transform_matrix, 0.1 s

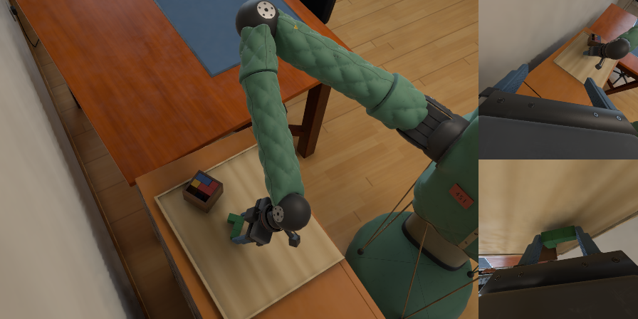R 644 -394 43, 30 -48 -82, 87 49 3, 64. L 748 5 310, 26 -78 -57, -95 -30 -2, 110. Camera 979 -53 1216, -35 -37 -86, -72 69 0
right matrix: -0.387 0.873 0.296 0.644 0.727 0.487 -0.485 -0.394 -0.567 0.027 -0.823 0.043; gripper: 0.064
left matrix: 0.157 -0.954 0.257 0.748 -0.553 -0.301 -0.777 0.005 0.819 -0.020 -0.574 0.310; gripper: 0.110

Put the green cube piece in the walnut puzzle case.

right matrix: -0.205 0.910 0.360 0.641 0.839 0.353 -0.415 -0.401 -0.505 0.217 -0.836 0.069; gripper: 0.055
left matrix: 0.156 -0.953 0.258 0.747 -0.552 -0.301 -0.778 0.005 0.819 -0.021 -0.573 0.311
